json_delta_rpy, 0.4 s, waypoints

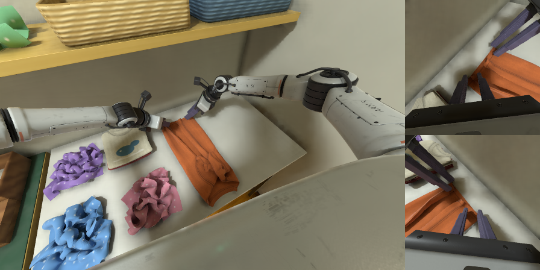R 648 -134 824, 37 50 -79, 80 -60 0, 30. L 630 -1 824, 49 -37 -79, -60 -80 0, 30. Base. Head -20 52. Camera 141 -26 1311, 58 -21 -79, -34 -94 0

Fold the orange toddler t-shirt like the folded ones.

{"right": {"position": {"x": -0.1, "y": -0.2, "z": -15.9}, "rotation": {"roll": -0.1, "pitch": -0.1, "yaw": 0.0}}, "left": {"position": {"x": 0.0, "y": -0.4, "z": -14.8}, "rotation": {"roll": 0.0, "pitch": -0.1, "yaw": 0.1}}}
